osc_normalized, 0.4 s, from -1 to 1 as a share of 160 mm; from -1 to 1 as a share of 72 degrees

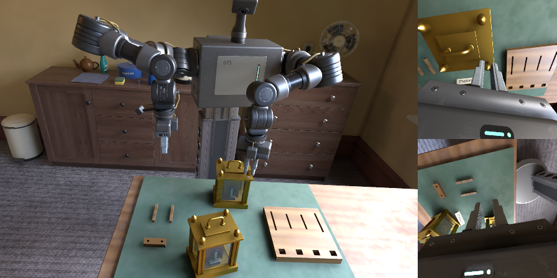R 380 -340 238, 0 0 -100, -99 17 0, 23. L 481 -49 185, 0 0 -100, 53 85 0, 15. Base. Camera 1220 -406 765, -84 22 -50, 22 97 7

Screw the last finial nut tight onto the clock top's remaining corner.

[0.000, 0.000, 0.000, 0.000, 0.000, 0.000, 0.58, 0.001, -0.003, -0.034, 0.000, 0.000, 0.000, 1.00, 0.000, 0.000, 0.000]
